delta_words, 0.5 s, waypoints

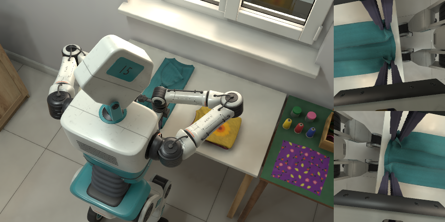R -55 1525 858, -5 100 3, 42 0 91, 8. L -173 1524 918, 5 100 -2, -43 0 -90, 12. Base. Camera 1541, -1 85 52, 100 1 0

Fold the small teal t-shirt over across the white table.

R right 2 down 2 away 4 tipaway 0 close 5 L right 1 down 2 away 3 tipaway 0 close 9 B500500500
